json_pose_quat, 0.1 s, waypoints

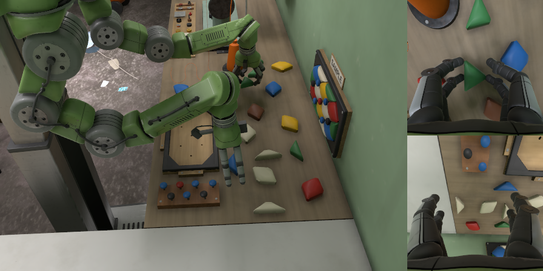R 439 -197 931, 10 0 -100, 0 100 0, 126, tips 18 -74 147, 18 74 147, -18 74 147, -18 -74 147. L 577 325 838, 8 22 -97, 93 -38 -1, 40, tips 18 28 147, 18 -29 147, -18 -29 147, -18 29 147. Base. Camera 352 -922 1704, 2 74 -68, 99 -8 -6
{"right": {"position": [0.439, -0.197, 0.931], "rotation": [0.049, 0.000, 0.999, 0.000], "gripper": 0.126, "thumb": [0.018, -0.074, 0.147], "index": [0.018, 0.074, 0.147], "middle": [-0.018, 0.074, 0.147], "ring": [-0.018, -0.074, 0.147]}, "left": {"position": [0.577, 0.325, 0.838], "rotation": [0.068, -0.825, -0.553, -0.095], "gripper": 0.040, "thumb": [0.018, 0.028, 0.147], "index": [0.018, -0.029, 0.147], "middle": [-0.018, -0.029, 0.147], "ring": [-0.018, 0.029, 0.147]}, "base": [0.000, 0.000, 0.000]}

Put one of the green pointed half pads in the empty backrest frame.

{"right": {"position": [0.439, -0.198, 0.931]}, "left": {"position": [0.536, 0.295, 0.856], "rotation": [0.061, -0.894, -0.438, -0.076], "index": [0.018, -0.028, 0.147], "middle": [-0.018, -0.027, 0.147], "ring": [-0.018, 0.026, 0.146]}}
